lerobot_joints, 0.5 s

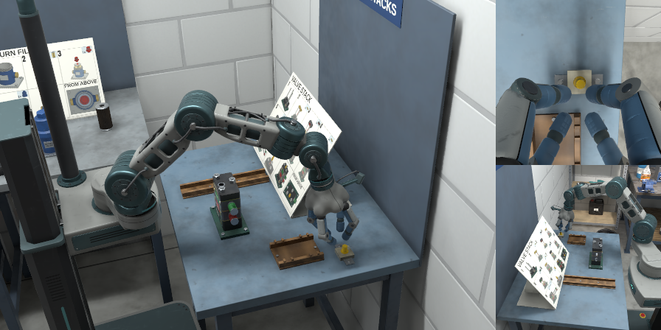R joints 78 -53 38 78 0 51 114, 567 -387 76, 21 -10 -97, -75 -66 -9, 31, tips 0 -25 158, 26 0 158, 0 25 157, -25 0 157. Torso joints 590. Base. Camera 2 -1466 1080, 25 80 -54, 94 -33 -5
{"j1.pos": 78.0, "j2.pos": -52.5, "j3.pos": 38.4, "j4.pos": 77.7, "j5.pos": -0.2, "j6.pos": 50.8, "j7.pos": 113.7, "grip.pos": 20, "thumb_x.pos": 0.0, "thumb_y.pos": -25.2, "thumb_z.pos": 157.6, "index_x.pos": 25.6, "index_y.pos": 0.0, "index_z.pos": 157.7, "middle_x.pos": 0.0, "middle_y.pos": 25.2, "middle_z.pos": 157.4, "ring_x.pos": -25.4, "ring_y.pos": 0.0, "ring_z.pos": 157.4, "t1.pos": 589.9, "forward.pos": 0.0, "left.pos": 0.0, "turn_left.pos": 0.0}

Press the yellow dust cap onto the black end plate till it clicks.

{"j1.pos": 64.1, "j2.pos": -35.9, "j3.pos": 56.2, "j4.pos": 53.4, "j5.pos": -0.3, "j6.pos": 70.3, "j7.pos": 111.0, "grip.pos": 13, "thumb_x.pos": 0.0, "thumb_y.pos": -19.8, "thumb_z.pos": 157.6, "index_x.pos": 19.6, "index_y.pos": 0.0, "index_z.pos": 157.7, "middle_x.pos": 0.0, "middle_y.pos": 20.2, "middle_z.pos": 157.4, "ring_x.pos": -20.4, "ring_y.pos": 0.0, "ring_z.pos": 157.4, "t1.pos": 590.1, "forward.pos": -0.1, "left.pos": 0.0, "turn_left.pos": 0.0}
